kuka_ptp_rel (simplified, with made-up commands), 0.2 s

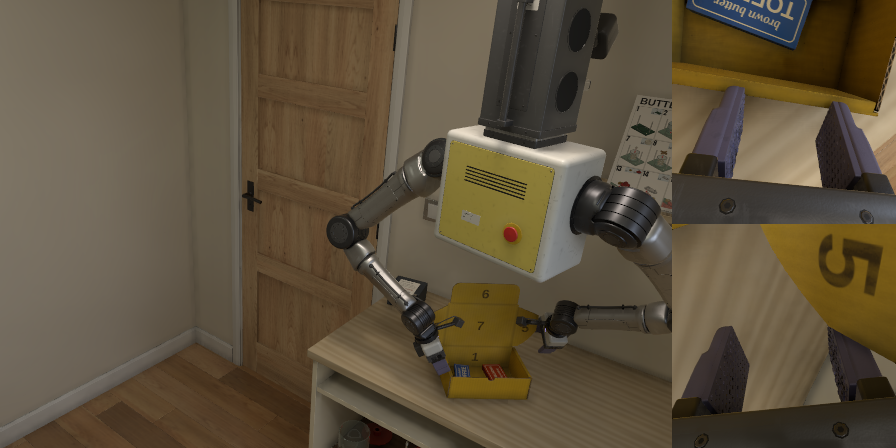R joints 46 22 -110 96 6 -44 -27, 354 19 124, 36 45 -82, 51 64 58, 57. L joints -23 46 -69 111 -36 -42 60, 54 168 81, 38 -30 -88, -61 -79 1, 52. Torso joints 761. Base. Camera -1137 -660 1076, 62 69 -38, 76 -65 6

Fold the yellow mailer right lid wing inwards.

R: PTP_REL {A1 -0.84, A2 1.23, A3 -0.02, A4 1.73, A5 -1.45, A6 -0.82, A7 0.37}
R: GRIP(56.5)
L: GRIP(52.0)
